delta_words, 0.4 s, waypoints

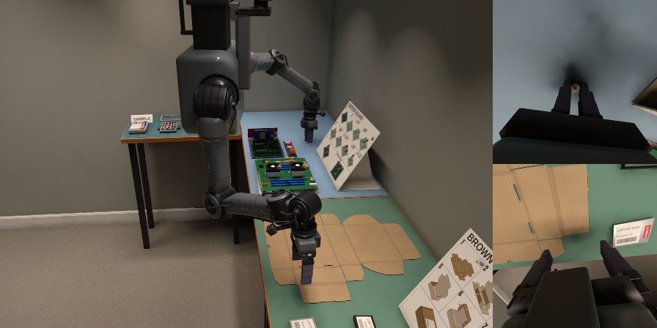R 149 798 930, 0 100 0, 13 0 -99, 94. L 326 885 2065, 0 100 0, 33 0 -94, 19. Base. Camera 897, -1 45 90, 100 1 0

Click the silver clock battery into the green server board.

R right 0 L right 1 up 37 near 5 tipaway 0 close 5
